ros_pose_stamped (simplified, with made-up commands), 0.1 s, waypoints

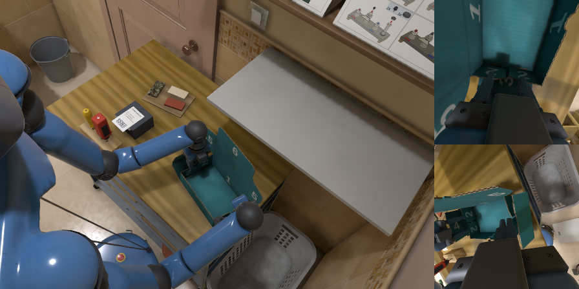R 553 -111 156, 24 39 -89, 5 -92 -39, 3. L 521 151 81, 3 0 -100, -100 -5 -3, 52. Base. Camera 212 -401 1241, 31 43 -85, 87 -49 7
right_pose: {position: {x: 0.5526, y: -0.1105, z: 0.1564}, orientation: {x: -0.971, y: -0.002, z: -0.126, w: 0.203}}
right_gripper: {position: 0.0032}
left_pose: {position: {x: 0.5212, y: 0.1508, z: 0.0808}, orientation: {x: -0.724, y: 0.690, z: -0.011, w: 0.011}}
left_gripper: {position: 0.0523}
base: {forward: 0.0000, left: 0.0000, turn_left: 0.000}

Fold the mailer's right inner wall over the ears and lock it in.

right_pose: {position: {x: 0.5584, y: -0.1546, z: 0.1449}, orientation: {x: -0.945, y: 0.006, z: -0.118, w: 0.305}}
right_gripper: {position: 0.0320}
left_pose: {position: {x: 0.5186, y: 0.1504, z: 0.0736}, orientation: {x: -0.724, y: 0.690, z: -0.012, w: 0.012}}
left_gripper: {position: 0.0528}
base: {forward: -0.0002, left: 0.0001, turn_left: 0.000}
